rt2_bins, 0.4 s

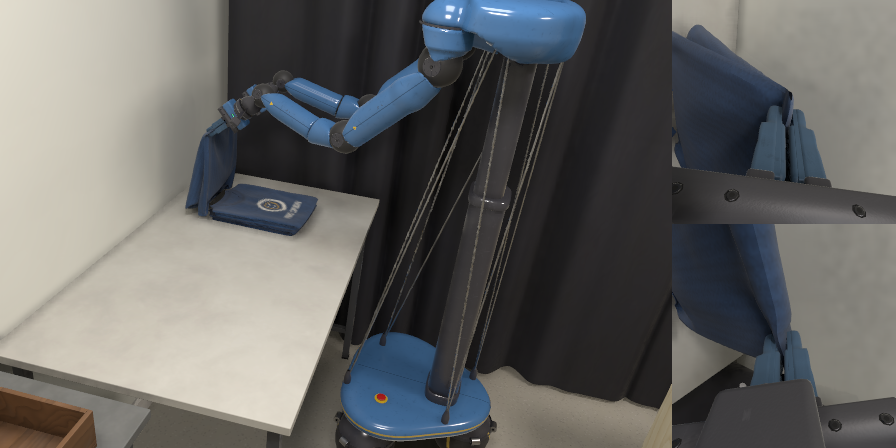R 822 -141 322, 76 8 -64, 64 6 77, 7. L 800 80 322, 76 7 -64, 64 6 77, 7. Base. Camera -85 1723 945, 22 -86 -45, -95 -30 10

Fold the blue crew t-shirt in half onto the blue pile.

0 101 125 106 128 128 128 242 101 125 106 128 128 128 239 128 128 128
